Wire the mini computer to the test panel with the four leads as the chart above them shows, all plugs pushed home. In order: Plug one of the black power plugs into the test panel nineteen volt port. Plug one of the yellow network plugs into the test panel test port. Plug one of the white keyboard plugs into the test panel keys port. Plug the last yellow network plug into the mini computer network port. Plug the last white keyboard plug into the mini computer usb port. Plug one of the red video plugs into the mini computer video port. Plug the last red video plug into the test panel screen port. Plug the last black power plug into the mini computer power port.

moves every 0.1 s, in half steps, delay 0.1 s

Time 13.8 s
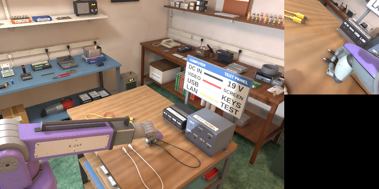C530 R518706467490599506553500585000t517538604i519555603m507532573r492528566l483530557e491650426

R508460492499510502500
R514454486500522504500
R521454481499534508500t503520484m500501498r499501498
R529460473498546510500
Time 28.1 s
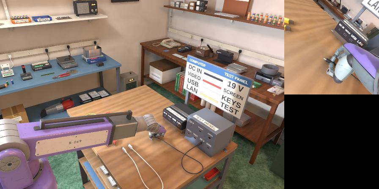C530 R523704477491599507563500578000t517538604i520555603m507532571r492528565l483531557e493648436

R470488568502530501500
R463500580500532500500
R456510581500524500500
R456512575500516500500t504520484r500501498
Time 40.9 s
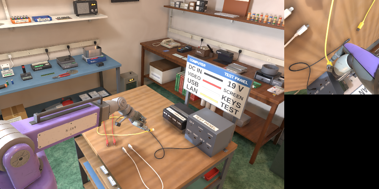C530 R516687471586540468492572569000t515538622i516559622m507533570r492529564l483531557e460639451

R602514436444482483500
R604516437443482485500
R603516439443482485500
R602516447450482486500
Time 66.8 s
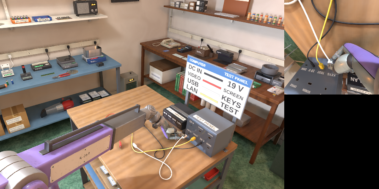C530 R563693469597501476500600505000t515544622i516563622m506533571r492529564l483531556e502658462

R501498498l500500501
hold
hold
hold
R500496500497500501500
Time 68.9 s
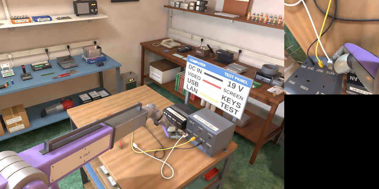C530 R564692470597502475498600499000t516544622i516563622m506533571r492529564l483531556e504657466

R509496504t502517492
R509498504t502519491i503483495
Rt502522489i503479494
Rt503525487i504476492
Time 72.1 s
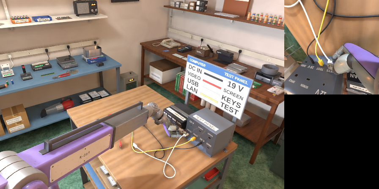C530 R565691471597502475498600500000t515544622i516563622m506533571r492529564l483531556e505656467

R506498500t501520490i503480494
Rt502522489i504477493
Rt502525487i504475492
R504498500t503527485i504472489
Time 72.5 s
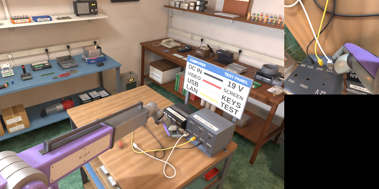C530 R565691472597502475498600500000t516544622i519562622m506533571r492529564l483531556e505656467

Rt502528484
Ri501474490
hold
hold
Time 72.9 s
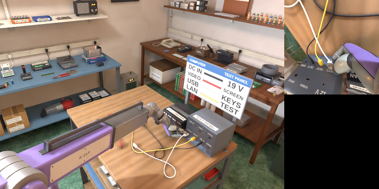C530 R565691471597502474498600500000t515544622i516562622m506533571r492529564l483531556e505656467

R503498499
R499498497
R496500494
R491500490
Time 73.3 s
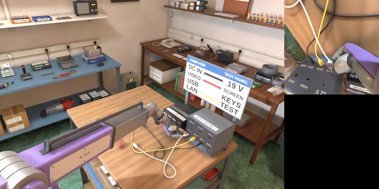C530 R565691471597502475498600500000t515544622i516562622m506533571r492529564l483531556e505656467

R488500488t503520490i503481494
R489500491t502513494i502488497
R492500492
hold
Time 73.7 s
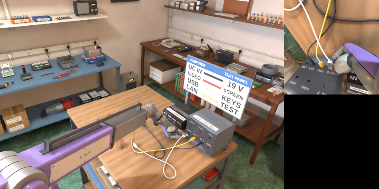C530 R563692470597502475498600500000t515544622i516563622m506533571r492529564l483531556e503657465

hold
hold
R502498501501504498500t502514494i502486497
R505500504501510498500t502515493i502485496
R507500505501510498500
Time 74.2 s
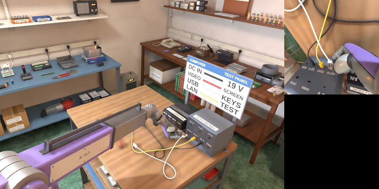C530 R563692470597501474499600500000t515544622i516563622m506533571r492529564l483531556e503657465

R509498504503506499500t502516493
R509498504
R509498504501502498500
R507498503
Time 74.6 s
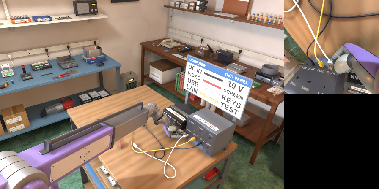C530 R565692471595501469499600501000t515544622i516562622m506533571r492529564l483531556e505657469

R507496503500500500500t502519491i503482495
R507498503t502522489i504478493
Rt502525487i504475492
R506498502t502527484i504472489
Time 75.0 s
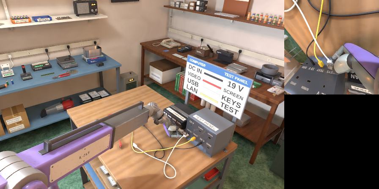C530 R565692471595501469499600501000t516544622i517562622m506533571r492529564l483531556e506658470

Rt502530482i503469487
Rt503532480i505468486
R504498502t503530482i505470488
R497498497t502529483
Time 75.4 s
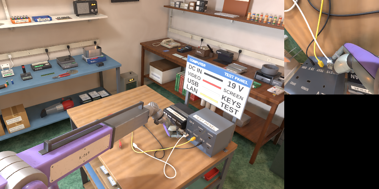C530 R565692471595501468499600501000t516545622i517562622m506533571r492529564l483531556e506658470

R494498493i504471489
R494502493
R500502496t503521489i503479493
R504500500t502513494i502488497l501500500
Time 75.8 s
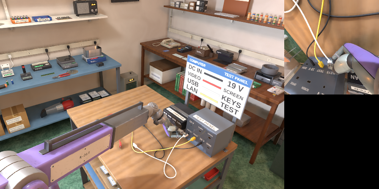C530 R564693471595501469500600501000t515545621i516562622m506533571r492529564l483531556e505658469

R507498503
R507498505t501513495r500500499l501500501
R507498503t501515493i502483495
Rt500518491i502480494
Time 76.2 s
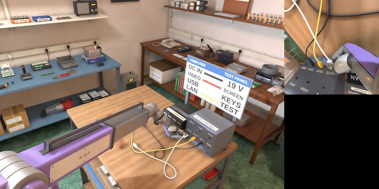C530 R565693471595501469500600501000t517544622i517563622m506533571r492529564l483531556e506658470

Rt501521490i503478493
Rt501523488i504475492
Rt501525486i504472490
Rt501526485i504471489
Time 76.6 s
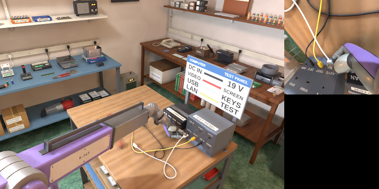C530 R565693471595501469499600501000t517545621i517563622m506533571r492529564l483531556e506658470

R501496498i504473490
R496496494
R494494493
R492492492t502523488i503475491
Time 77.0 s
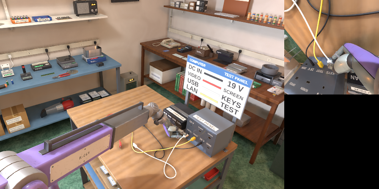C530 R565693471595501469500600501000t515545621i517563622m506533571r492529564l483531556e505658469

R495490496t501515493i501483495
R501492498t501512495i501487497
R506494500m501499499
R507496503
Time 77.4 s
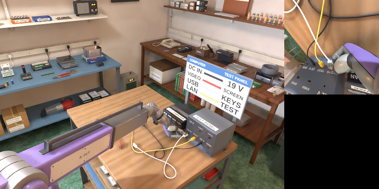C530 R564692471595501469500600501000t515544622i516563622m506533571r492529564l483531556e505657469

R507496503
R507496503
Rt501517492i501485496
Rt501519491i502482495
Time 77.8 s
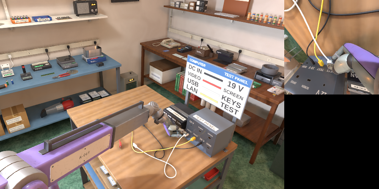C530 R565691471595501469500600501000t516544622i517562622m507533571r492529564l483531556e506657470

Rt502522489i503479494
Rt502524487i504477492
Rt503527485i504475491
Rt503528484i503473490
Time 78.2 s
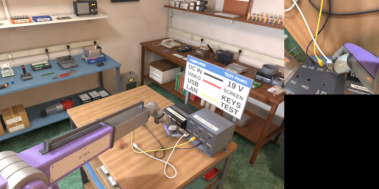C530 R565691472595501469499600501000t516544622i517562622m507533571r492529564l483531556e506657470

R504498500t504533479i505467485
R508496501t505534478i507465484
R510496502
R512496503501496498500
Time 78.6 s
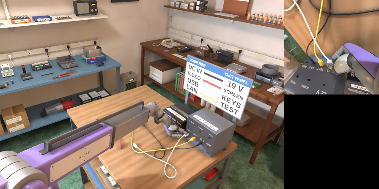C530 R566691472595501469499600501000t516545622i517562622m507533571r492529564l483531556e506657470

R514496504501492498500
R515496506501490498500
R517496507500492500500
R518496508501492498500
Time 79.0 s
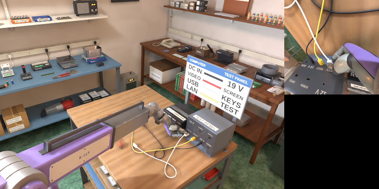C530 R566691472596501473500600501000t517545621i516562622m507533571r492529564l483531556e507657469

R517496505501494498500
hold
hold
R507496499t502526485i504472489
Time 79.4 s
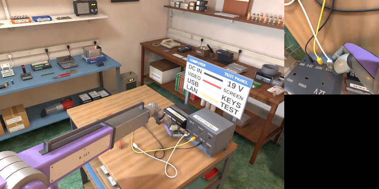C530 R567691473597501475499600501000t517546621i516563622m507533571r492529564l483531556e507657468

R502498494t500509496i501490498m500500499r500500499
Rt500499500i499500500m500499500r500500501l500500501
Ri499500500m500499500r499500500l499500500
Rt501499500i500501500m501500500r500500499l500500499
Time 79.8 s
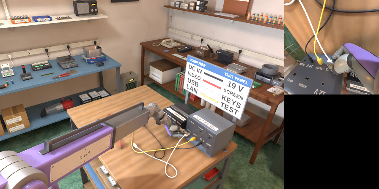C530 R567692472597500475500600501000t517544621i516564623m507533571r492529564l483531556e506657467

Rt500499500m500501500r500500499l501500500
Rt500497500i500502500l501500500
R499498497t499492500i499505500m500501503r500500503l501499504
Rt499488500i499506500m500499507l500500504
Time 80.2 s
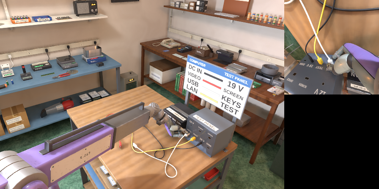C530 R568691472597500475500600501000t517542621i516566623m507533571r492529564l483531556e507657467

Rt498490500i499503500m500501507r499501509l500501507
Rt499493500m499502510r499501506l500500506
R494498498t499495500i500501500l500501509
R488496497i500501500m499502507r500501503
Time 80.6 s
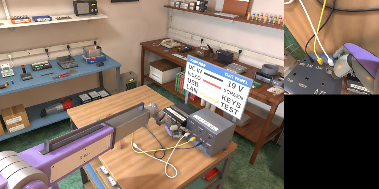C530 R567692472597500475500600501006t516531621i515571623m507534579r492529572l483531562e506657467

R477496497i500499500m500501503r500501503l500501505
R469496496i500498500m500501502r500501503
R459492494i500497500m500500501r500501502l500501502
R453484489501500503500i500497500m500500501l500501502
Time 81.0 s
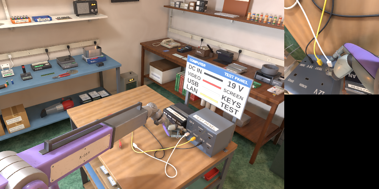C530 R564691472597500476500600501010t515528621i515570623m506536585r491531576l482531568e503657467

R443474491504496506500m500500501r500500501l500501502
R438470498507492514500
R429470514515486526500
R427474530521482537500
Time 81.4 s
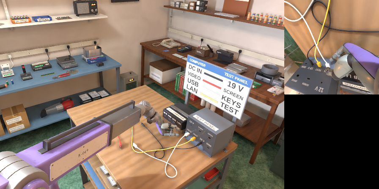C530 R551687472598507480493600504009t515528621i515567623m506536587r491531579l482532570e492648462

R421480550526476547500
R420488562529472555500
R419492570532468559500
R421492571532468559500
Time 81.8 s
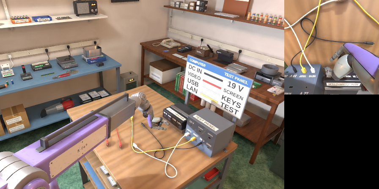C530 R535685483591541500460590517009t515528621i515567623m506536587r491531579l482532570e489635459

R421494571534468559500
R421496571533468561500
R423498572533466561500
R424500573534466559500
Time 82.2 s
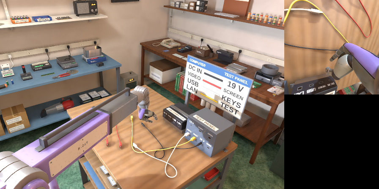C530 R517686498566570528425562521009t515528621i515567623m506536587r491531579l482532570e494630460

R425502571534468559500
R425504571534468559500
R432510565531470556500
R441518558528474548500
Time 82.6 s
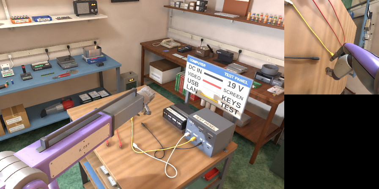C530 R503687511532579552405529513009t515528621i515567623m506536587r491531579l482532570e500634463

R456524544521480537500
R470528531515486526500
R486526514509492515500
R494520504
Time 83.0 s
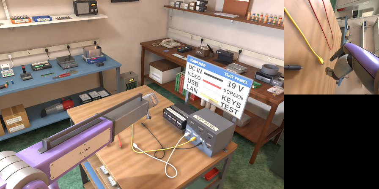C530 R492692522502575566400502501009t515528621i515567623m506536587r491531579l482532570e505648470

hold
hold
hold
R499504497499498502500
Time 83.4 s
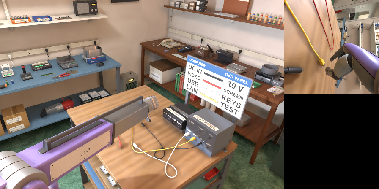C530 R491694522500574567400500500009t515528621i515567623m506536587r491531579l482532570e506649470

R494512498
R493514497502498501500
R493512497502498501500
R497506497
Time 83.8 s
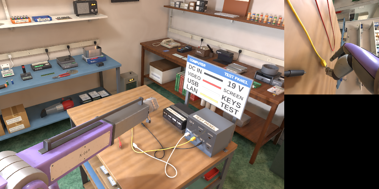C530 R490697522499574567400499499009t515528621i515567623m506536587r491531579l482532570e505651470

R499502497500498500500
hold
hold
R499504497
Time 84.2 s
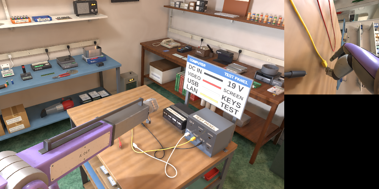C530 R490698522498574567400499498009t515528621i515567623m506536587r491531579l482532570e506653471

R500512496501502498500
R499520497
R499522497
R499516497
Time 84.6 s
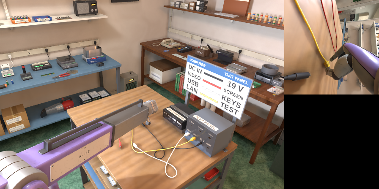C530 R490702522499574567400500499009t515528621i515567623m506536587r491531579l482532570e505656470

R499508497
R499502497
hold
hold
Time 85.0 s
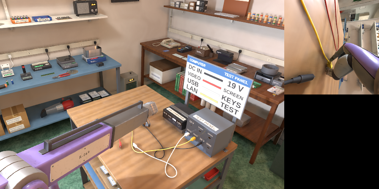C530 R490703522499574567400500499009t515528621i515567623m506536587r491531579l482532570e505657470

Ri500497500
Rt500504500i500494499
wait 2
Rt500503500i500501500
Rt501503500
Rt501503500
Rt501504500i500502500
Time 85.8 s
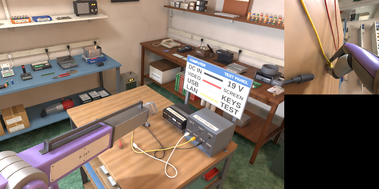C530 R490703522499574567400500499001t515533622i516563622m506536587r491531579l482532570e505657470

Rt500504500
Ri499506501
Rt500504500i499507501
hold
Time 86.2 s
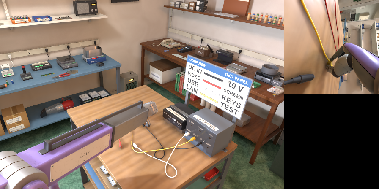C530 R490703522499574567400500499000t515537622i515569623m506536587r491531579l482532570e505657470

Rt500504500
Rt500504500
hold
Rt500504500
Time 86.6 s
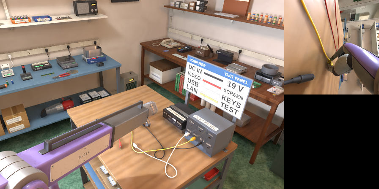C530 R490703522499574567400500499000t514539622i515571623m506537587r491531579l482532570e505657470

R501498498
Rt501501499i501495500r500500499
Rt501505498i501491499m500498497r500499497l501500499
Rm500498496r500499496l501499497
Rt501505498m500498496r500499496l501499496
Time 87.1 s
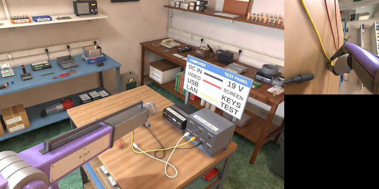C530 R490703522499574567400500499000t514540622i516566623m506536586r492531578l482532570e505657470

Rt502510496i501492499m500498496r500499496l501499496
Rt502509497i501493499m500498496r500499496l501499496
Rm500498496r500499496l501500496
Rt501509497m501498496r500499496l501500496
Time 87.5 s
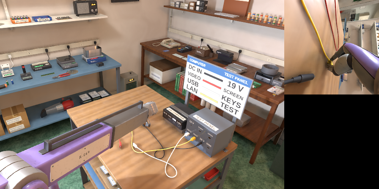C530 R490703522499574567400500499000t515540622i516564623m506536584r492529572l483531564e505657470

Rm501498496r500499496l501500496
Rm501498496r500499496l501500497
Rm500498496r500499496l501500497
R499494497t501513495i501490498m500498496r500500496
R499486497i502489498
R500470494499500497500t502515494i502488497m500499496r500500497l500500499
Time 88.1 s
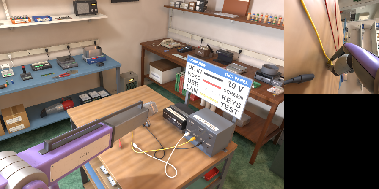C530 R490703522499574567400500499000t515540622i516563622m506535582r492528567l484531558e505656470

R503450488498502495500m500499496r500500497
R507430479494506489500m500499496
R509414469490510483500m501499496
R514402456487514475500m501499496r500501498
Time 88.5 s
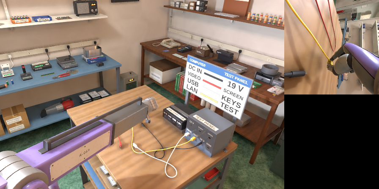C530 R491693519505576565400505501000t515541622i516564622m506535579r492528565l483531557e502643467

R518400447484516470500t502515494i502486497m500499496
R525408439482520464500t502518492i502483495m500499496
R529416436478522458500t502520491i502479494m500499496
R533426431478524454500t503522489i503477493m500499496
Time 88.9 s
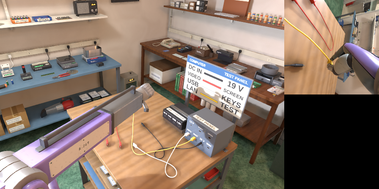C530 R495676510525579556403523509000t515542622i516564623m506534576r492529564l483531557e496626460

R535434430476526453500t504525487i505474492m500499496
R540448430474526453500t504527485i505472490m500499496
R545460434472526452500
R546476437475526451500
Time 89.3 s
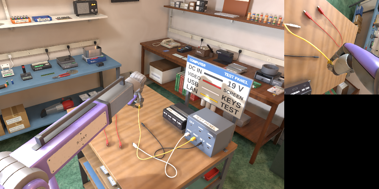C530 R505662494560572535420558519000t515542622i516563622m507533571r492529564l483531557e483609453

R549490440475528451500
R551502441475528451500
R552508443473526450500
R556520443473526450500
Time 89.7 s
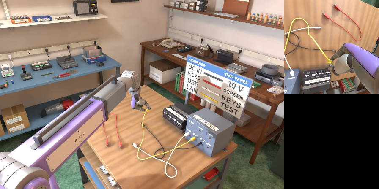C530 R516660482585552511447583519000t514542622i516564622m507533571r492529564l483531557e476613452

R559534447475526451500
R563554453476526453500
R566570460477524456500
R566582477480520464500
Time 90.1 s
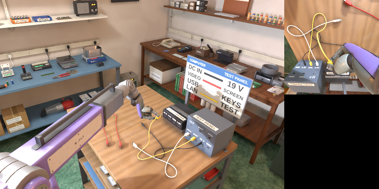C530 R528667471597522489480597511000t514542622i516564622m507533571r492529564l483531557e476630455

R561588499485514472500
R555588523491510481500
R551582545494506489500
R543570557
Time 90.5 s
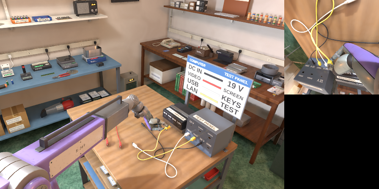C530 R540683472598502478498600503000t514542622i516564622m507533571r492529564l483531557e483650465

R541554558
R534536549
R529518536
R519508521
